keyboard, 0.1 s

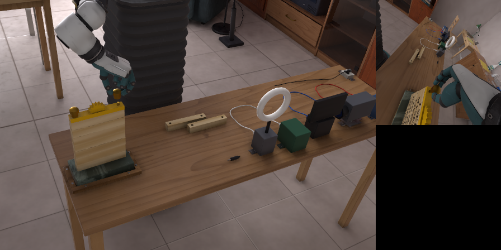R -149 673 958, 0 100 0, 97 0 26, 19, tips 14 28 124, 24 61 125, 6 63 125, -10 43 56, -22 42 51. Base. Camera 968, 5 63 77, 100 -8 0

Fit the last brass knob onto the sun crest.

> f3 x15
